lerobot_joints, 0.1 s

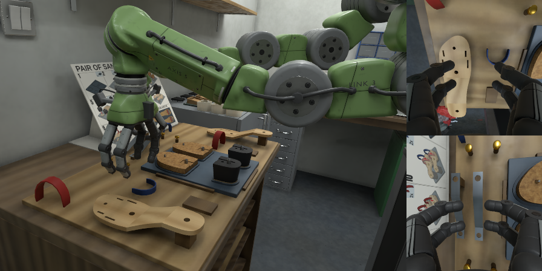R joints -30 42 31 16 118 112 -6, 634 -8 74, 16 -40 -90, -99 -2 -17, 29, tips 19 -23 130, 18 23 130, -18 23 131, -18 -23 131. L joints 6 -20 87 43 125 141 -152, 489 243 113, 0 0 -100, -2 -100 0, 64, tips 18 40 147, 18 -40 147, -18 -40 146, -18 41 146. Torso joints 764. Base. Camera 155 671 365, 36 -87 -33, -91 -41 7
{"right_j1.pos": -29.6, "right_j2.pos": 41.6, "right_j3.pos": 30.6, "right_j4.pos": 16.0, "right_j5.pos": 117.9, "right_j6.pos": 111.7, "right_j7.pos": -6.0, "right_grip.pos": 23, "right_thumb_x.pos": 18.6, "right_thumb_y.pos": -22.8, "right_thumb_z.pos": 130.5, "right_index_x.pos": 18.4, "right_index_y.pos": 22.5, "right_index_z.pos": 130.5, "right_middle_x.pos": -18.4, "right_middle_y.pos": 22.7, "right_middle_z.pos": 130.6, "right_ring_x.pos": -18.4, "right_ring_y.pos": -22.7, "right_ring_z.pos": 130.6, "left_j1.pos": 6.3, "left_j2.pos": -20.5, "left_j3.pos": 86.8, "left_j4.pos": 43.1, "left_j5.pos": 125.5, "left_j6.pos": 140.9, "left_j7.pos": -152.0, "left_grip.pos": 51, "left_thumb_x.pos": 18.1, "left_thumb_y.pos": 40.3, "left_thumb_z.pos": 146.9, "left_index_x.pos": 18.4, "left_index_y.pos": -40.0, "left_index_z.pos": 146.7, "left_middle_x.pos": -18.4, "left_middle_y.pos": -39.9, "left_middle_z.pos": 146.2, "left_ring_x.pos": -18.4, "left_ring_y.pos": 40.6, "left_ring_z.pos": 146.3, "t1.pos": 763.5, "forward.pos": 0.0, "left.pos": 0.0, "turn_left.pos": 0.0}

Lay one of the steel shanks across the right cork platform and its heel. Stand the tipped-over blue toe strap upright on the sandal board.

{"right_j1.pos": -29.7, "right_j2.pos": 41.5, "right_j3.pos": 30.0, "right_j4.pos": 16.2, "right_j5.pos": 118.1, "right_j6.pos": 111.2, "right_j7.pos": -5.4, "right_grip.pos": 23, "right_thumb_x.pos": 18.6, "right_thumb_y.pos": -22.6, "right_thumb_z.pos": 130.5, "right_index_x.pos": 18.4, "right_index_y.pos": 23.1, "right_index_z.pos": 130.1, "right_middle_x.pos": -18.4, "right_middle_y.pos": 22.4, "right_middle_z.pos": 130.3, "right_ring_x.pos": -18.4, "right_ring_y.pos": -22.4, "right_ring_z.pos": 130.2, "left_j1.pos": 6.3, "left_j2.pos": -21.5, "left_j3.pos": 86.7, "left_j4.pos": 44.8, "left_j5.pos": 126.1, "left_j6.pos": 140.1, "left_j7.pos": -151.3, "left_grip.pos": 54, "left_thumb_x.pos": 18.1, "left_thumb_y.pos": 42.3, "left_thumb_z.pos": 146.9, "left_index_x.pos": 18.4, "left_index_y.pos": -42.0, "left_index_z.pos": 146.7, "left_middle_x.pos": -18.4, "left_middle_y.pos": -41.9, "left_middle_z.pos": 146.2, "left_ring_x.pos": -18.4, "left_ring_y.pos": 42.6, "left_ring_z.pos": 146.3, "t1.pos": 763.5, "forward.pos": 0.0, "left.pos": 0.0, "turn_left.pos": 0.0}
